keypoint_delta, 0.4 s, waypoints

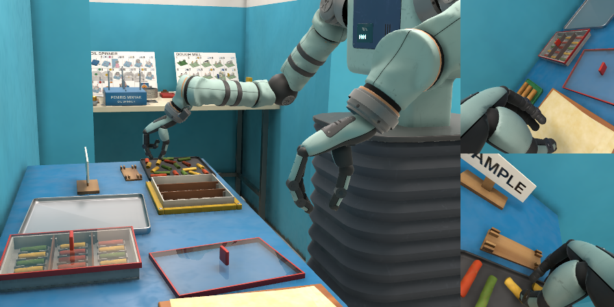R -193 319 1390, 0 100 -1, -99 0 16, 6, tips 13 26 104, 14 51 105, 6 36 62. L 118 203 646, 0 100 0, 100 0 9, 22, tips 13 -22 105, 17 -56 106, 3 -57 105. Base. Camera 1166, 0 22 98, 100 -2 0

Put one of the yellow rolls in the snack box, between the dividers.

R499516499504499498496499502t500499501i499503501m500501500 L500500500505500501496500500t500500500i500500500m500500500 B500500500
